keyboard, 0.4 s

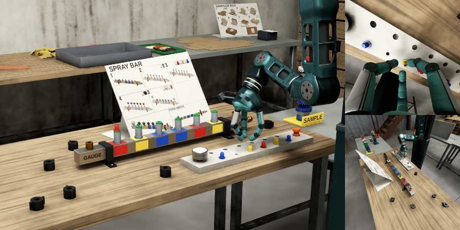R 241 572 1703, -1 100 0, 84 1 55, 24, tips 0 -20 152, 18 10 153, -17 10 152. Base. Camera 647, 0 28 96, 100 0 0

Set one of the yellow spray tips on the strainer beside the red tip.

> d12 f6 s1 q1 x1
